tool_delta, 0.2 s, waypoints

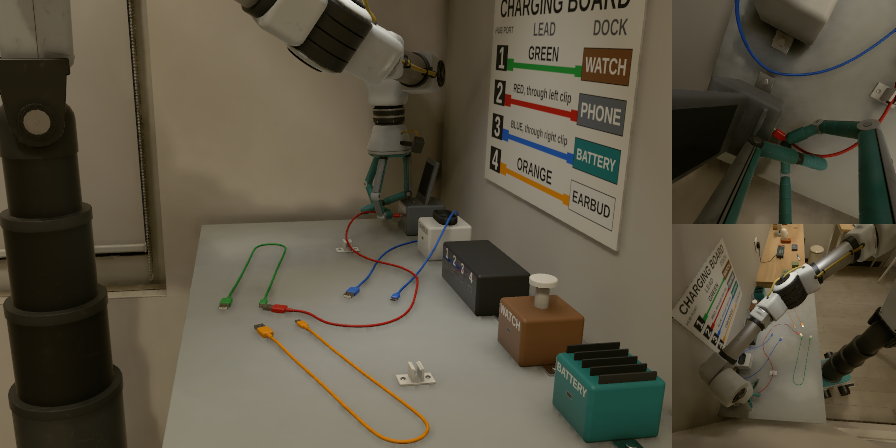R 110 356 1253, 5 100 -2, -100 5 -7, 34, tips 0 54 154, 6 6 165, -6 5 164. Base. Camera 362, 0 27 96, 100 0 0

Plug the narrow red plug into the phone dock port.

R503493501500500500507t500499500i480491487m519493486 B500500500
